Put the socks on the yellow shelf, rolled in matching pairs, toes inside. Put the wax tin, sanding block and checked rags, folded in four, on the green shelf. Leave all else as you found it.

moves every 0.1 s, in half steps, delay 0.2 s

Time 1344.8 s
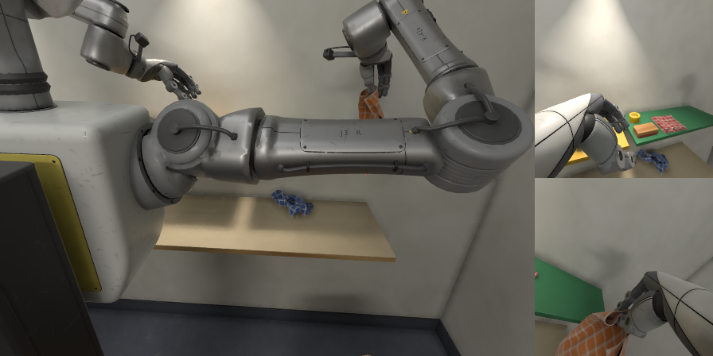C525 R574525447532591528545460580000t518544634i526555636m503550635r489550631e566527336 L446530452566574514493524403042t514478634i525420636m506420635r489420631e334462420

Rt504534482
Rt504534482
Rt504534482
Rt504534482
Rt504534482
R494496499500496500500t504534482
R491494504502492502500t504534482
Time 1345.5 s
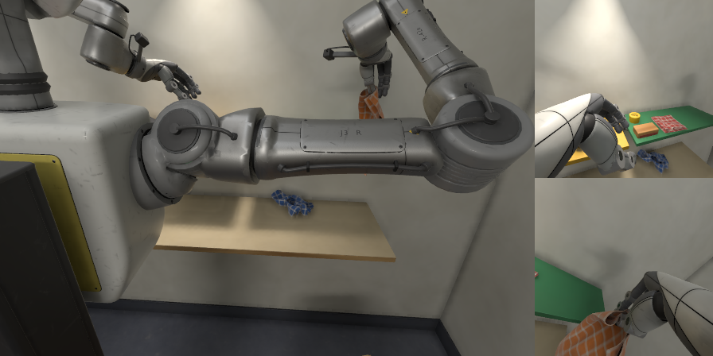C525 R574525447532591528545460580000t518544634i526555636m503550635r489550631e566527336 L446530452566574514493524403042t514478634i525420636m506420635r489420631e334462420

R488494508501488504500t504534482
R485494511501482506500t504534482
R483494513501480506500t504534482
R485492515501482506500t504534482
R486492516499486506500t504534482
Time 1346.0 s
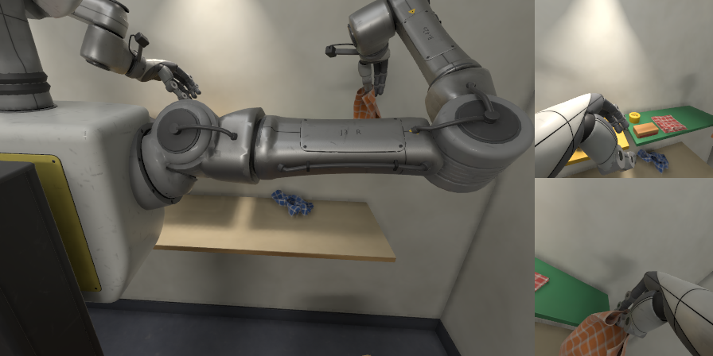C525 R571524450524592532536461585000t518544634i526555636m503550635r489550631e566527336 L446530452566574514493524403042t514478634i525420636m506420635r489420631e334462420

R490494516499490504500t504534482
R496496518t504534482
R504498519t504534482
R510496521t504534482
R512496523500500498500t504534482
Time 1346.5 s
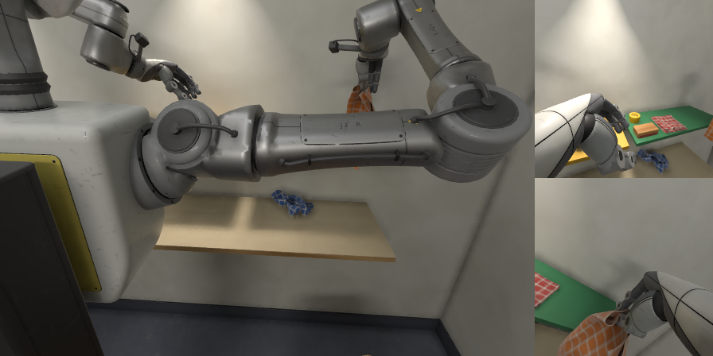C525 R570523455519593533531463588000t518544634i527555636m503550635r489550631e566523339 L446530452566574514493524403042t514478634i525420636m506420635r489420631e334462420

R515498524t504534482
R515498524501502496500t504534482
R516498520t504534482
R515496517t504534482
R513496515500500498500t504534482
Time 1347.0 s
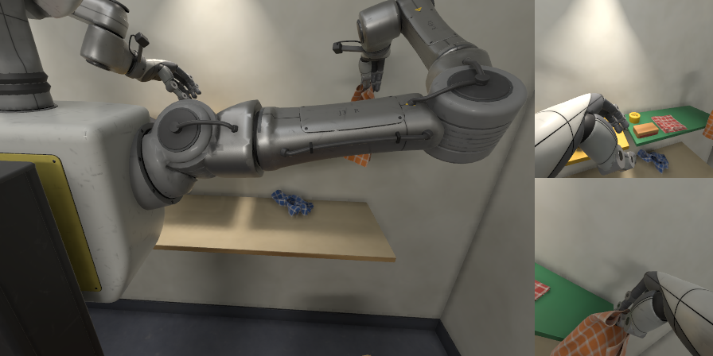C525 R574523462521592532531463588000t518544634i527555636m503550635r489550631e566518342 L446530452566574514493524403042t514478634i525420636m506420635r489420631e334462420

R510496512t504534482
R505498507t504534482
Rt504534482
Rt504534482
R497496495t504534482
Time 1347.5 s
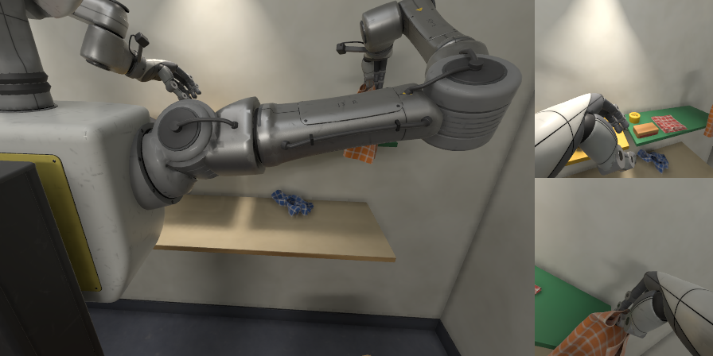C525 R578523465522592532530462588000t518544634i527555636m503550635r489550631e565514345 L446530452566574514493524403042t514478634i525420636m506420635r489420631e334462420

Rt504534482
Rt504534482
Rt504534482
R496496499t504534482
Rt504534482
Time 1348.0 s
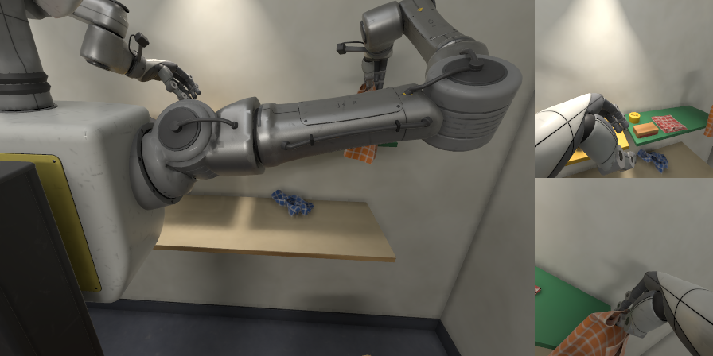C525 R578523465522592532530462587000t518544634i527555636m503550635r489550631e565515345 L446530452566574514493524403042t514478634i525420636m506420635r489420631e334462420

Rt504534482
Rt504534482
Rt504534482
Rt504534482
R498498498498502498500t504534482
R504498501t504534482
R511498506501502496500t504534482
R516500510503504496500t504534482
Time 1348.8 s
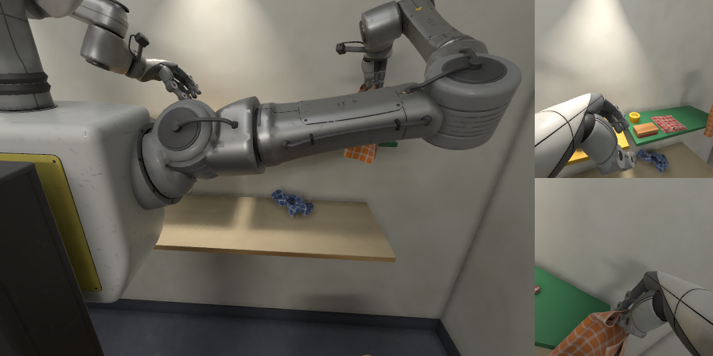C525 R578523466523592531531463587000t518544634i527555636m503550635r489550631e565514346 L446530452566574514493524403042t514478634i525420636m506420635r489420631e334462420

R520500512501504496500t504534482
R521500515501504494500t504534482
R521500517501504494500t504534482
R517500516503504496500t504534482
R515500515503504496500t504534482
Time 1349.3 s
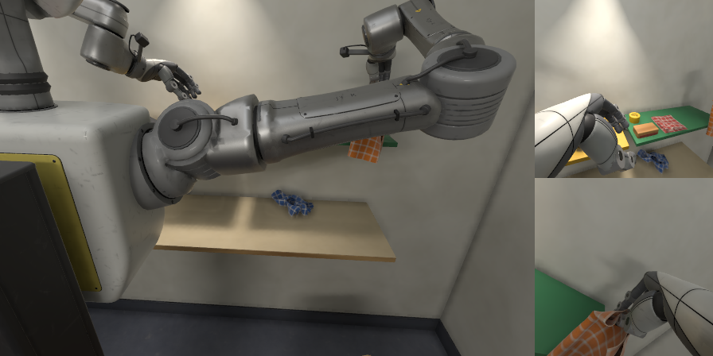C525 R584524470527591531532461586000t518544634i527555636m503550635r489550631e565511348 L446530452566574514493524403042t514478634i525420636m506420635r489420631e334462420

R513504517t504534482
R510504521501502496500t504534482
R510506522t504534482
R509508524502502498500t504534482
R509508526502502498500t504534482
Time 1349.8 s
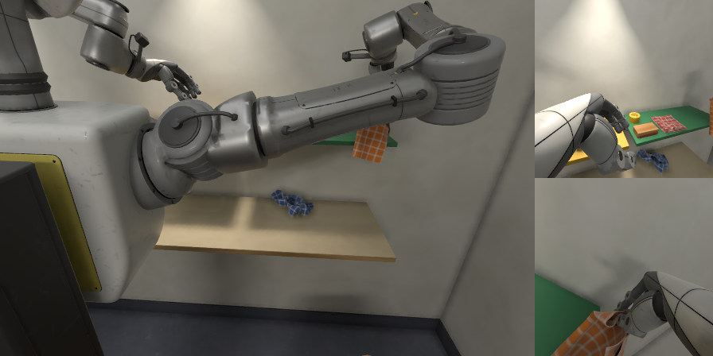C525 R589526476530590531533459585000t518544634i527555636m503550635r489550631e564506353 L446530452566574514493524403042t514478634i525420636m506420635r489420631e334462420

R507508524t504534482
R506510522500502498500t504534482
R504508519t504534482
R501504515t504534482
R500500508t504534482
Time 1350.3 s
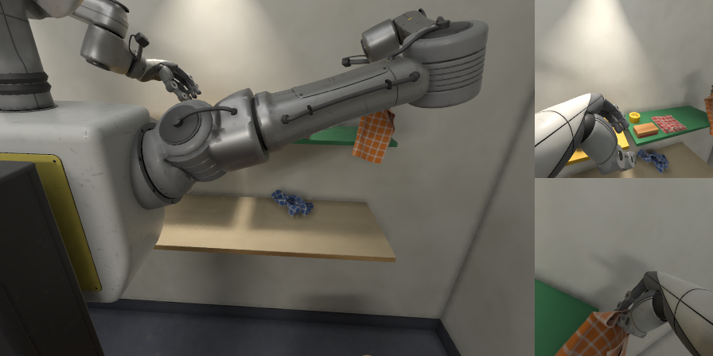C525 R591529482532590531534458584000t518544634i527555636m503550635r489550631e563503358 L446530452566574514493524403042t514478634i525420636m506420635r489420631e334462420

Rt504534482
R498498498502500498500t504534482
Rt504534482
Rt504534482
Rt504534482
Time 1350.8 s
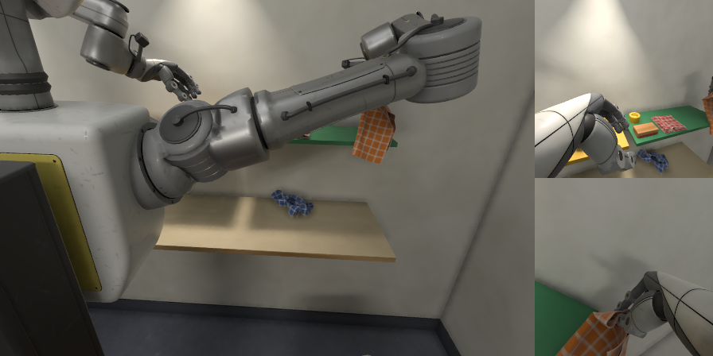C525 R592530484532589532534457584000t518544634i527555636m503550635r489550631e562502360 L446530452566574514493524403042t514478634i525420636m506420635r489420631e334462420

Rt504534482
Rt504534482
R497498504t504534482
R498502510t504534482
R498506518t504534482
R499510522t504534482
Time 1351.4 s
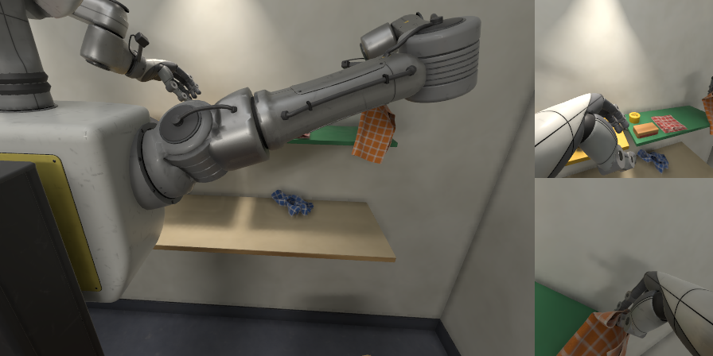C525 R592530486532589532534457584000t518544634i527555636m503550635r489550631e562501361 L446530452566574514493524403042t514478634i525420636m506420635r489420631e334462420

R500512527t504534482
R500512529500500500500t504534482
R502510531t504534482
R500510531t504534482
R500510529t504534482e494502540
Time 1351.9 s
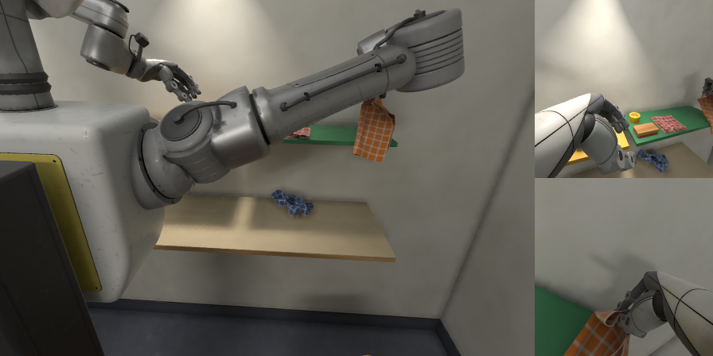C525 R593534494532589532534458584000t518544634i527555636m503550635r489550631e560498369 L446530452566574514493524403042t514478634i525420636m506420635r489420631e334462420

R500512527t504534482e494504538
R500514527t504534482e494504540
R500512529t504534482
R500512531t504534482
R498512530t504534482
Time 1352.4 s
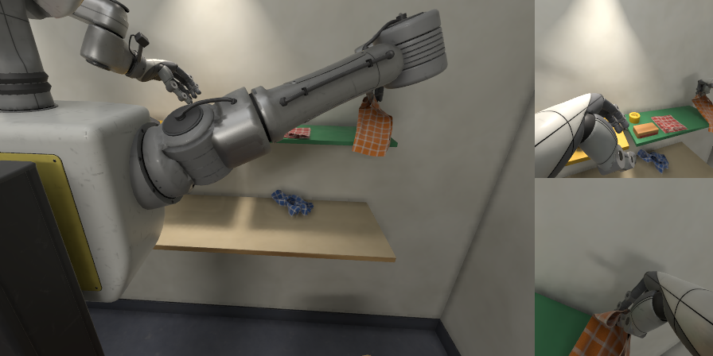C525 R594538501532589532534458584000t518544634i527555636m503550635r489550631e559498376 L446530452566574514493524403042t514478634i525420636m506420635r489420631e334461420

R498514528t504534482
R499512526t504534482
R500508518t504534482
R499504514t504534482
R497500505t504534482
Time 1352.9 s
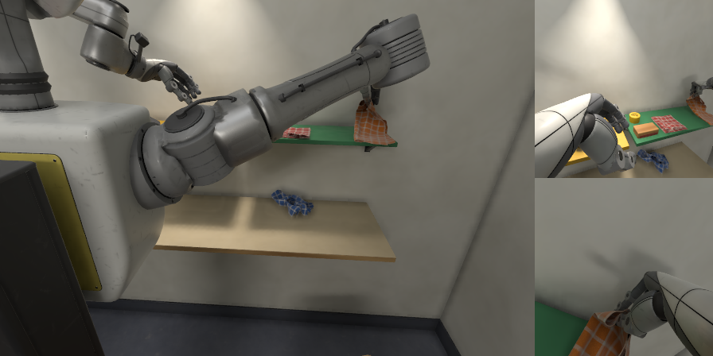C525 R594542510532589532534458584000t518544634i527555636m503550635r489550631e556499386 L446530452566574514493524403042t514478634i525420636m506420635r489420631e334461420

Rt504534482
Rt504534482
Rt504534482
Rt504534482
Rt504534482
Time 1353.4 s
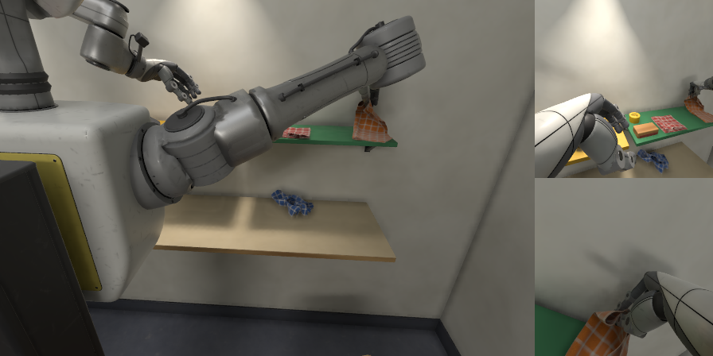C525 R594542511532589532534458584000t518544634i527555636m503550635r489550631e556500388 L446530452566574514493524403042t514478634i525420636m506420635r489420631e334461420

Rt504534482
Rt504534482
Rt504534482
Rt504534482
Rt504534482
Rt504534482
R494494499t504534482
R488490499t504534482
R479484502t504534482
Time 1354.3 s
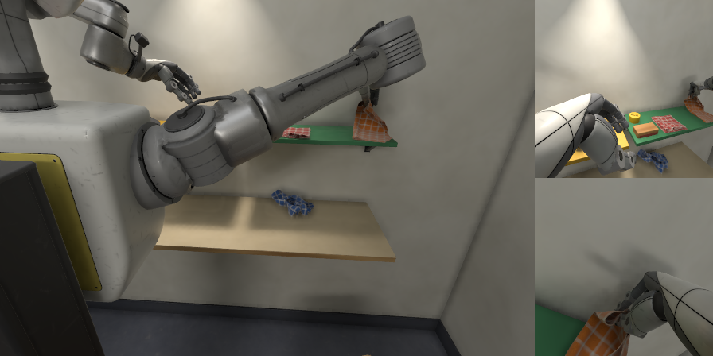C525 R594542511532589532534458584000t518544634i527555636m503550635r489550631e556500388 L446530452566574514493524403042t514478634i525420636m506420635r489420631e334461420

R475480503t504534482
R475480503t504534482
R482486500t504534482
R489492496t504534482
R494498489t504534482
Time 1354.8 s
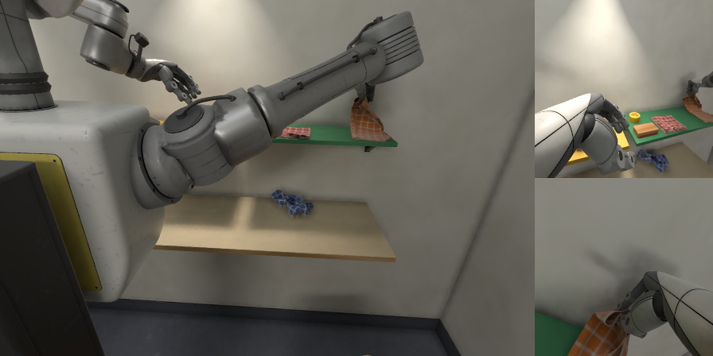C525 R590539513532589532534458584000t518544634i527555636m503550635r489550631e555498389 L446530452566574514493524403042t514478634i525420636m506420635r489420631e334461420

R496502479498498500500t504534482
R494504470498496502500t504534482
R493504466498496502500t504534482
R495508464496498501500t504534482
R495508466496498501500t504534482
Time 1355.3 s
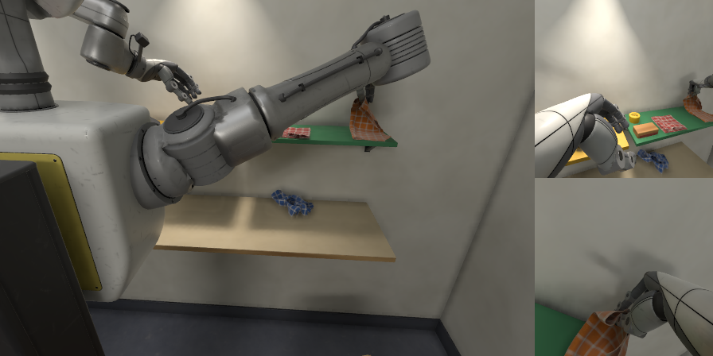C525 R589540507531590532533459585000t518544634i527555636m503550635r489550631e557498383 L447530452566574513493524403042t514478634i525420636m506420635r489420631e334461420

R494508470498498502500t504534482
R494508472498496502500t504534482
R494508472498496502500t504534482
R496508471498496502500t504534482
R496510471496496501500t504534482
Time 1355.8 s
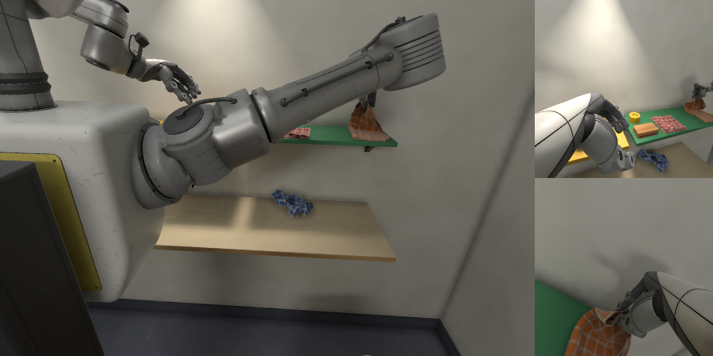C525 R588543500529591530531461587000t518544634i527555636m503550635r489550631e559500376 L446530452566574513493524403042t514478634i525420636m506420635r489420631e334461420

R496510471t504534482
R494510472498498502500t504534482
R495510474498498502500t504534482
R495508476496496501500t504534482
R496506479t504534482
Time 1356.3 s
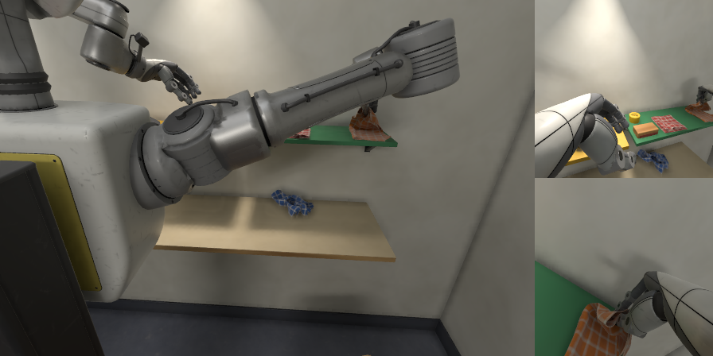C525 R588547493528592528529464589000t518544634i527555636m503550635r489550631e562502369 L446530452566574513493524403042t514478634i525420636m506420635r489420631e334461420

R495504483t504534482
R496502489t504534482
Rt504534482
Rt504534482
Rt504534482
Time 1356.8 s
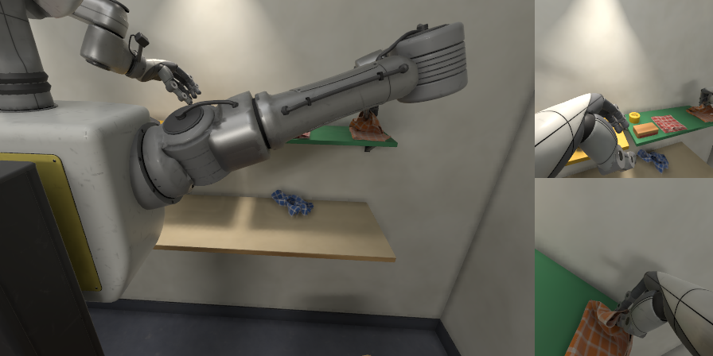C525 R588548490527592527528465590000t518544634i527555636m503550635r489550631e562503367 L446530452566574514493524403042t514478634i525420636m506420635r489420631e334461420

Rt504534482
Rt504534482
R495498495t504534482
R496502491500498500500t504534482
R496504489498498500500t504534482
R497508487t504534482
R495510485t504534482
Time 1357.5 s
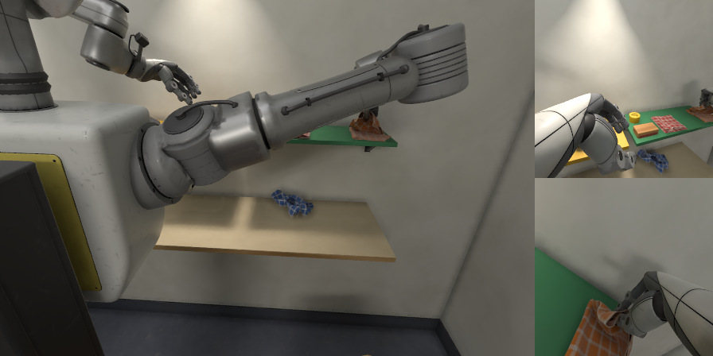C525 R588549489527593527527466590000t518544634i527555636m503550635r489550631e563504366 L446530452566574513493524403042t514478634i525420636m506420635r489420631e334461420

R495510483500498502500t504534482
R495510483498498502500t504534482
R497512485t504534482
R497512487t504534482
R496512489498498500500t504534482
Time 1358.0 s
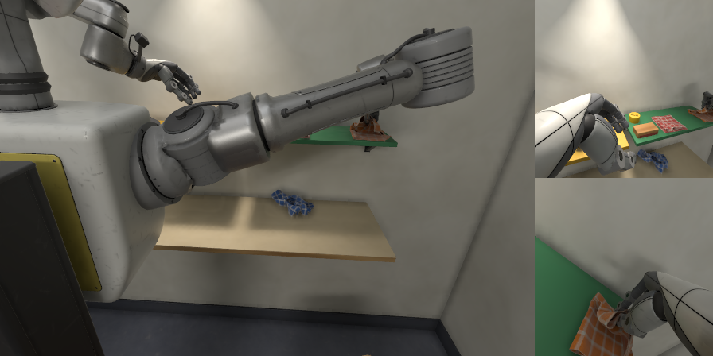C525 R588553485526593526527467591000t518544634i527555636m503550635r489550631e563505363 L446530452566574514493524403042t514478634i525420636m506420635r489420631e334461420

R496512489t504534482
R498514489t504534482
R498514489500498502500t504534482
R496514489t504534482
R498512491498498500500t504534482
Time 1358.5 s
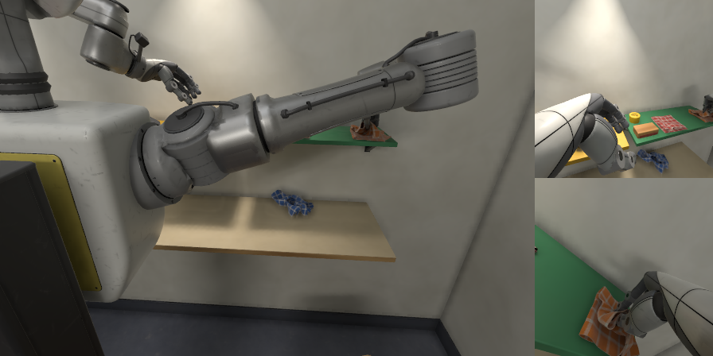C525 R588557483525593525526468591000t518544634i527555636m503550635r489550631e564506361 L446530452566574513493524403042t514478634i525420636m506420635r489420631e334461420

R497510493t504534482
Rt504534482
R496500497t504534482
R496498497t504534482
Rt504534482
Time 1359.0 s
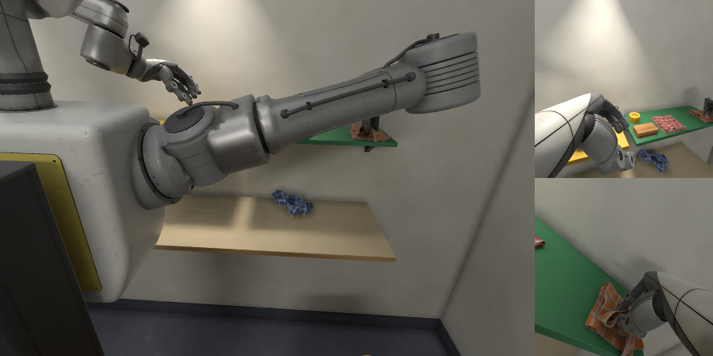C525 R588560482525594525525469592000t518544634i527555636m503550635r489550631e564507360 L446530452566574514493524403042t514478634i525420636m506420635r489420631e334461420

Rm503492495r500504500
Rm500508501r501507500
Rm501508501r501507500
Rm500507500r500507500
Rm502508500r500507500
Rm502507500r500507499
Rm501507499r500507499
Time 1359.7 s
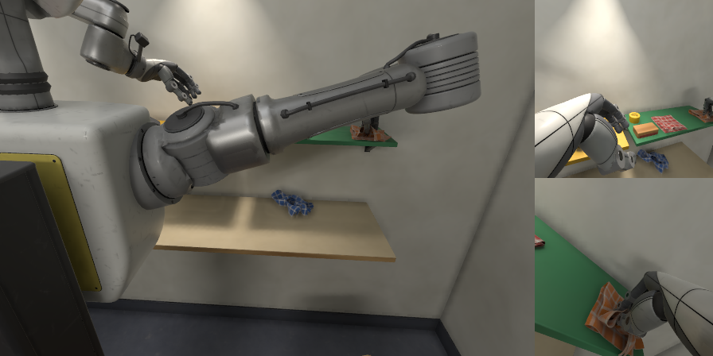C525 R588560482525594525525469592000t518546633i527556636m505559636r489558631e564507360 L446530452566574514493524403042t514478634i525420636m506420635r489420631e334461420

Rm500507499r500508500
Rm500507499r500510501
Rm500508499r500511501
Rm500509500r500511501
Rm500510500r499511501
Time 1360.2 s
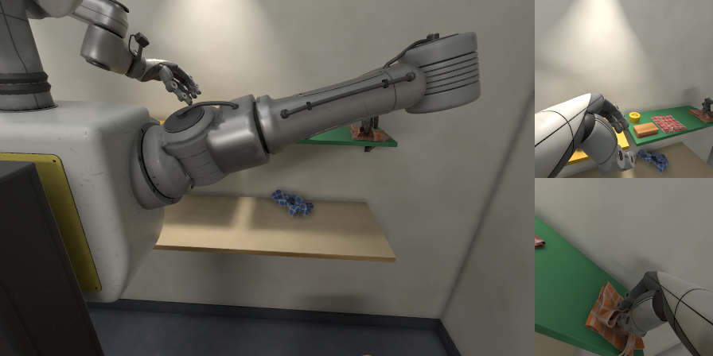C525 R588560482525594525525469592001t518547633i527556636m506571635r489571631e564507360 L446530452566574514493524403042t514478634i525420636m506420635r489420631e334461420

Rm500508500r499510500
Rm500505500
hold
Rt503514493i495486493m500488501r500488501
Rt497484501i497513497m500485500r500482500
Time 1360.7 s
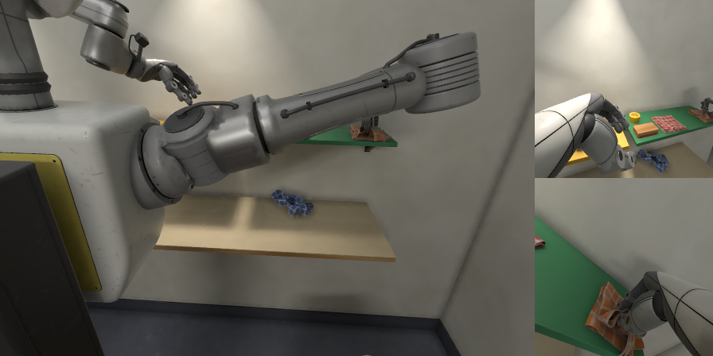C525 R588560482525594525525469592006t518547633i527556636m506583635r488586631e564507360 L446530452566574514493524403042t514478634i525420636m506420635r489420631e334461420

R498496498500502500500t496477501i496520498m500490500r500488500
R501496496500504500500t495472501i494525496m500500499r500498499
R501496496t498486500i499514500m500504500
R501496496500504500500t500499500i501501501
R503496496500504500500t501505500i502495502
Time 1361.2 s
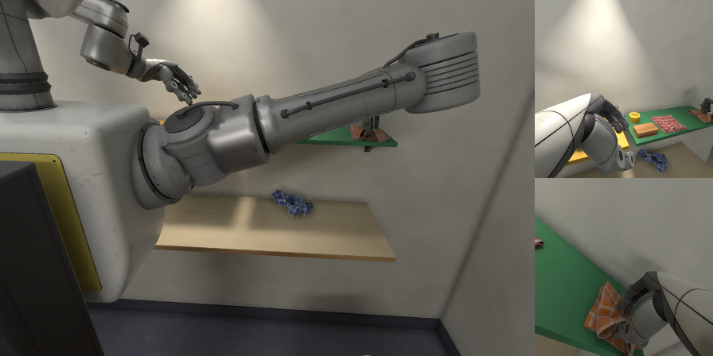C525 R588560482525594524526469592029t515527634i523574634m506571635r488572631e564507361 L446530452566574514493524403042t514478634i525420636m506420635r489420631e334461420

R503496496500504500500i501495501
R503498495500504500500t500503500
R506498493502504498500
R508496493502504498500
R512496492502504498500
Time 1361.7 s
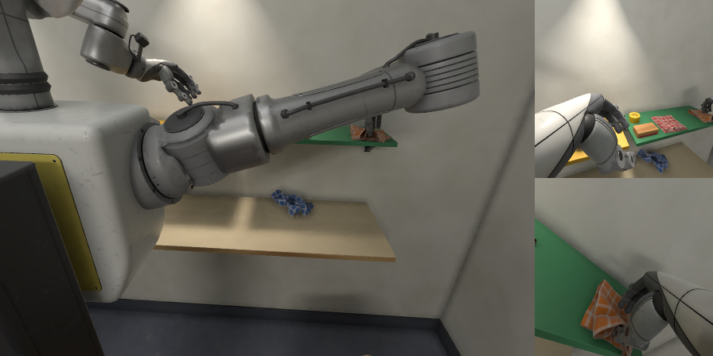C525 R590560481526594523530469590030t515527634i525574635m506574635r488574631e564507360 L446530452566574513493524403042t514478634i525420636m506420635r489420631e334461420

R516498491502504498500
R518498492502504498500
R516496491502504498500
R512496492502504498500
R510498492
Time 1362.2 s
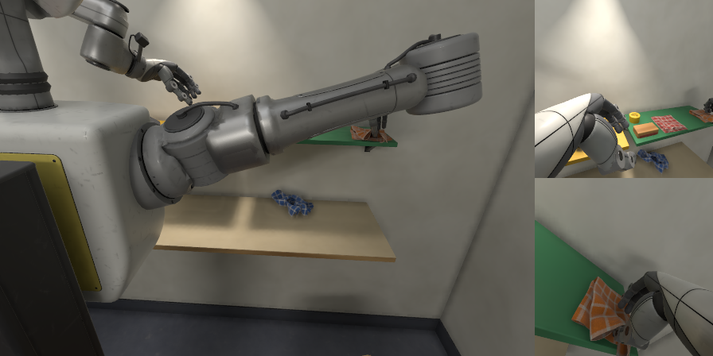C525 R594560480528593524533467589030t515528634i525574635m506574635r488574631e564507359 L446530452566574514493524403042t514478634i525420636m506420635r489420631e334461420

hold
hold
hold
hold
R500494500502502498500
R502490502504502499500
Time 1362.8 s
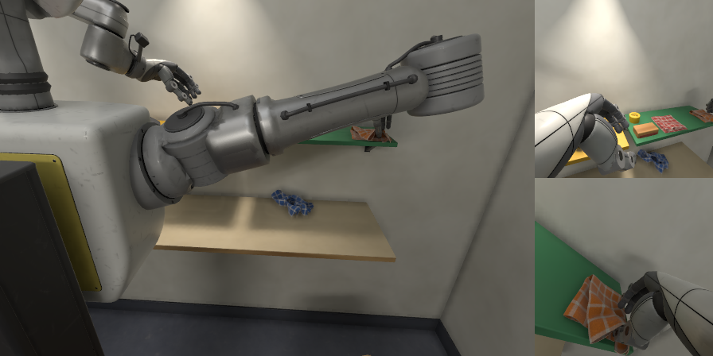C525 R596560479529593525534466588030t515528634i525574635m506574635r488574631e564507359 L446530452566574514493524403042t514478634i525420636m506420635r489420631e334462420

R503486507506500499500
R503484507507500497500
R503484507507502497500
R503484505507502497500
R503484505507502495500
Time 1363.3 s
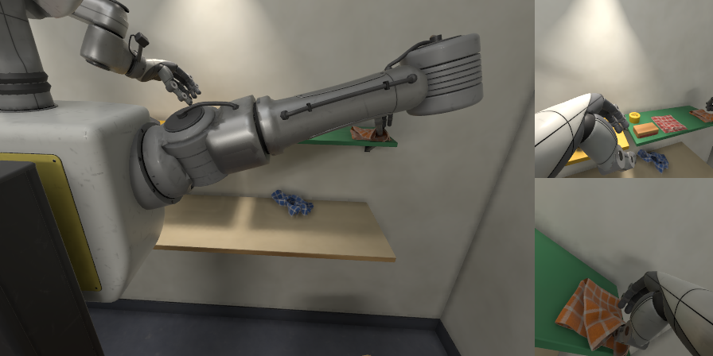C525 R598557481530591529534462586030t515528634i525574635m506574635r488574631e564507359 L446530452566574514493524403042t514478634i525420636m506420635r489420631e334462420

R502482502507502495500
R500480502507502497500
R500482500507502497500
R500484500507502497500
R500488498
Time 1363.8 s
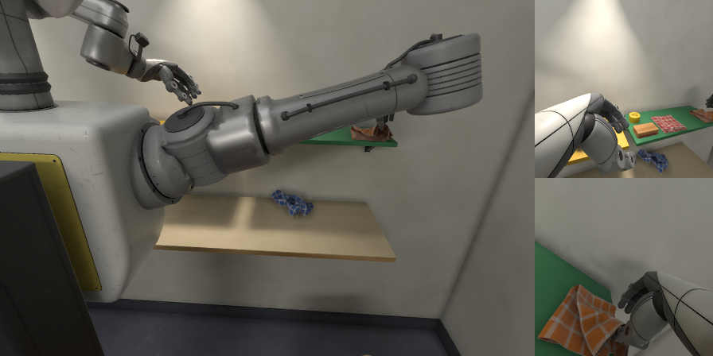C525 R599554483533589533534456583030t515528634i525574635m506574635r488574631e564507359 L446530452566574513493524403042t514478634i525420636m506420635r489420631e334461420

R498492498502500498500
hold
hold
hold
hold
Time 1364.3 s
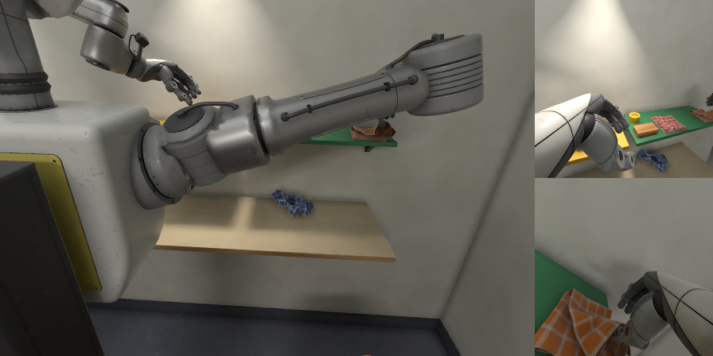C525 R600552483534587536534453581030t515528634i525574635m506574635r488574631e564507358 L446530452566574514493524403042t514478634i525420636m506420635r489420631e334461420

R494498499
R488500499502496500500
R481500502502494502500
R479502502502494502500
R477502503502492502500
R477504503502492502500
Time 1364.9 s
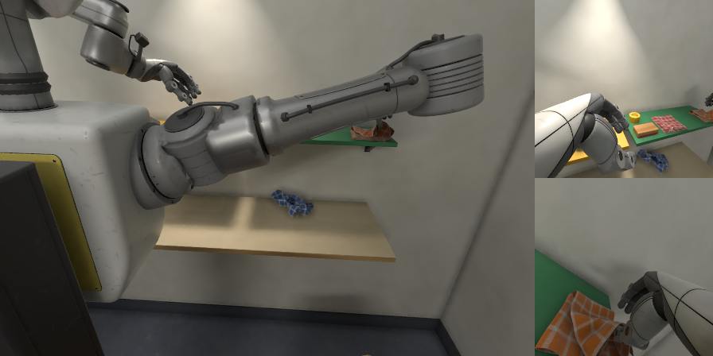C525 R597552484532587537533453582030t515528634i525574635m506574635r488574631e564507358 L446530452566574513493524403042t514478634i525420636m506420635r489420631e334462420

R479504504500492502500
R479506504500492502500
R479508504502492502500
R477510501501492504500
R477510501501492504500
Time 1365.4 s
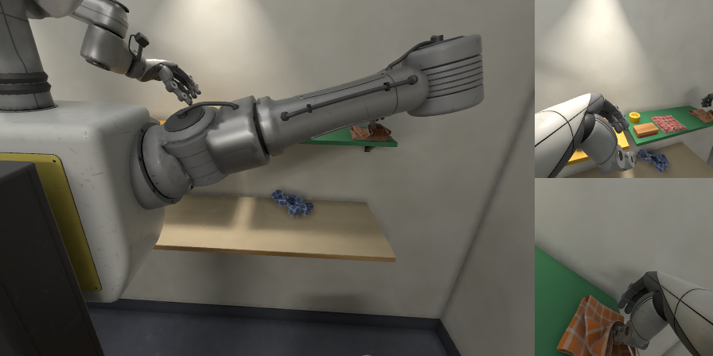C525 R592555486527587540527453584030t515528634i525574635m506574635r488574631e564507359 L446530452566574514493524403042t514478634i525420636m506420635r489420631e334462420

R479510502502494502500
R483508503502494502500
R485506501
R490502500500496500500
R494498499500498500500
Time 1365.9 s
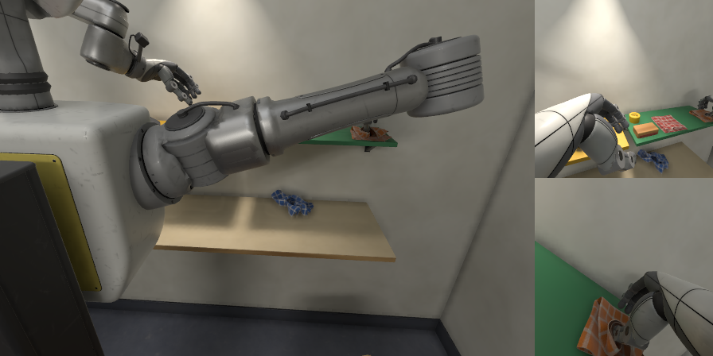C525 R587558487523588542524453585030t515528634i525574635m506574635r488574631e564508359 L446530452566574514493524403042t514478634i525420636m506420635r489420631e334461420

hold
hold
R496498497
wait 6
R497494495500502500500
R499490496498504498500
R499488496496506497500
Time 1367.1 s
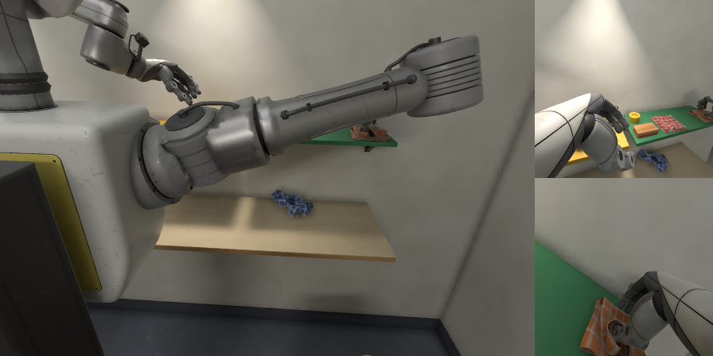C525 R587558487522588542523453585030t515528634i525574635m506574635r488574631e564508359 L446530452566574514493524403042t514478634i525420636m506420635r489420631e334461420

R499486496496506497500
R501486494496506499500
R501486494494508499500
R501486494494508499500
R501484494494508499500
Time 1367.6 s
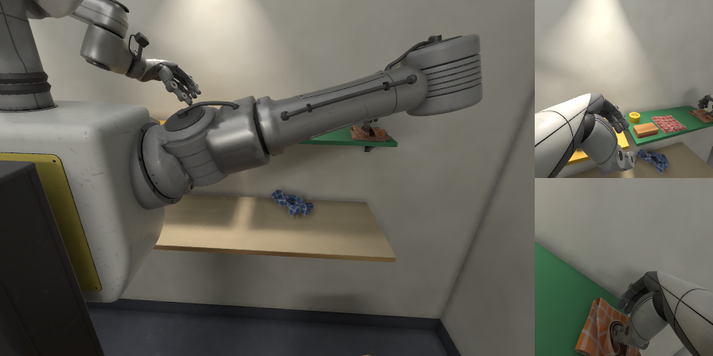C525 R588555486526589538527456585030t515528634i525574635m506574635r488574631e564507360 L446530452566574513493524403042t514478634i525420636m506420635r489420631e334462420

R503484495492510498500
R501484494492510498500
R499488494492508498500
R501490494494504499500
hold
